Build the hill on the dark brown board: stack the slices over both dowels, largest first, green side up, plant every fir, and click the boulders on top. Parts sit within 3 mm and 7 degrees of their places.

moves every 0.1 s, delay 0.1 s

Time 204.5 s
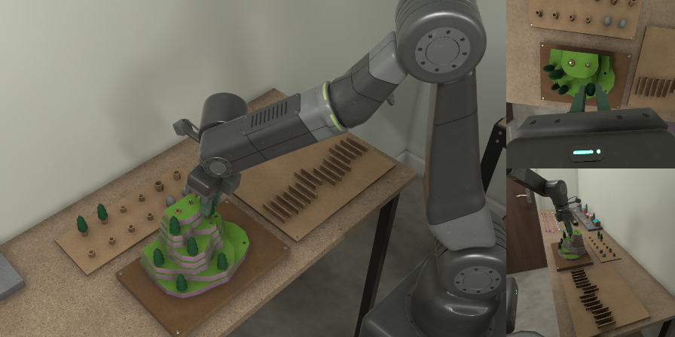C543 R478705439484598511557500582018e557592407

R502504499498500497500
R502505499
R501505500
R501505500
R501505500
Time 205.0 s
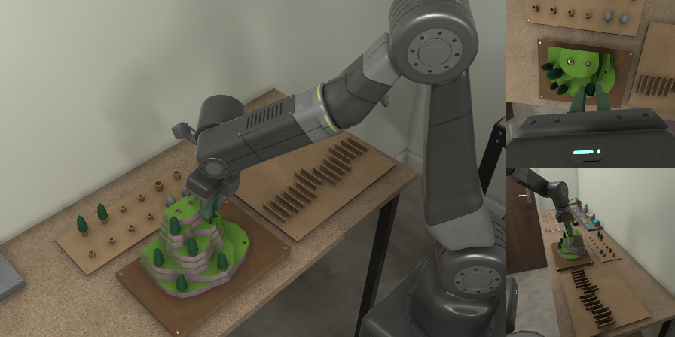C543 R479707439486599510557500582018e555593407

R501506500
R501508501
R501509501
R501509500
R501505500
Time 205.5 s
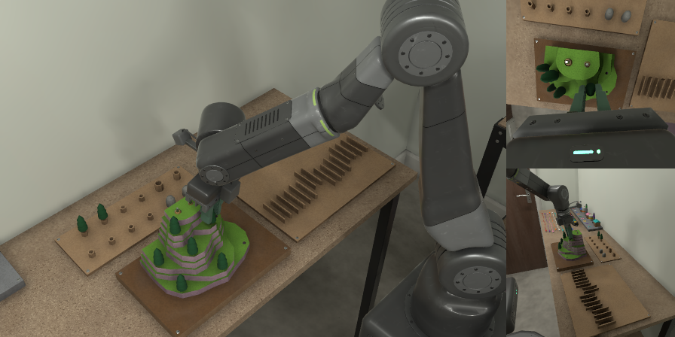C543 R479711439486599510557500582018e552594408

hold
R501499500
R501498500
R501498500
hold
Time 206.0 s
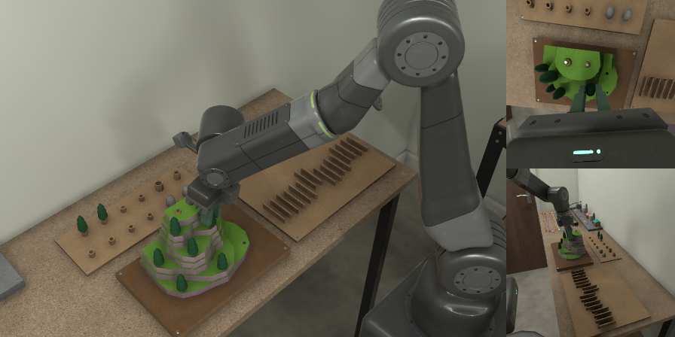C543 R479712439486599510557500582018e552594408

hold
R501499500
R501499500500500500509
hold
hold
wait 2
